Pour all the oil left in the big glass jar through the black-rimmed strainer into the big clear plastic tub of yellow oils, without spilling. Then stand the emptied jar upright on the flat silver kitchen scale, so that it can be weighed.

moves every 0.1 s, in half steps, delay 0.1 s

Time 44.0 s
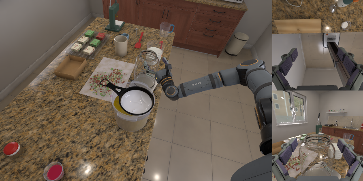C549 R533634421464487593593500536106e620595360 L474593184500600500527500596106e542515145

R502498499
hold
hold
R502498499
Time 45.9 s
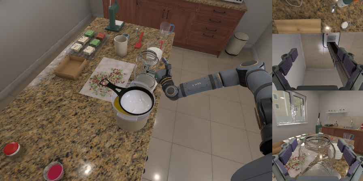C549 R533634421464487592593500536106e620596359 L474593184500600500527500596106e542515145

done
